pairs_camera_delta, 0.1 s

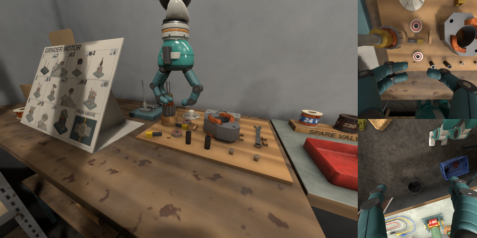R 393 80 -186, 0 92 39, -72 -27 64, 126, tips 0 -75 146, 12 74 147, -12 74 147. L -8 -38 338, 0 92 38, 87 19 -45, 34, tips 0 26 130, 12 -25 131, -12 -25 131. Base. Head 44 23. Camera 196, 0 -92 -38

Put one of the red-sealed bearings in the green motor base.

R: position x=+0 y=+0 z=+0 | L: position x=+0 y=+34 z=+15 rotation rx=+0.1 ry=+0.1 rz=-0.2 grip=+1 thumb thumb_x=+0 thumb_y=+0 thumb_z=+0 index index_x=+0 index_y=+0 index_z=+0 middle middle_x=+0 middle_y=+0 middle_z=+0 | base forward=+0 left=+0 turn_left=+0.0
